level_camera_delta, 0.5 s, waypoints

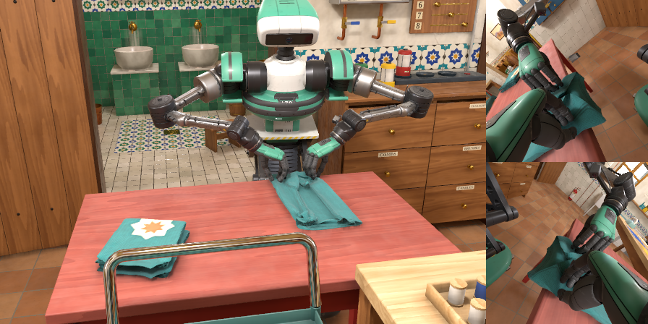R 99 626 1469, 11 99 0, 98 -11 15, 9, tips 15 34 125, 22 58 125, 4 58 125, -13 58 122, -27 61 110. L 233 626 1492, -10 99 -3, 98 10 19, 9, tips 16 -34 125, 20 -58 126, 4 -59 126, -12 -59 122, -28 -61 110. Base. Camera 644, -1 36 93, 100 1 0

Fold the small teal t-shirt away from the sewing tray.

R499503497501500500501t500500500i499500500m500500500r500500500l500500500 L500503497501500500502t501502500i501500499m500500499r500500500l500500500 B496500498
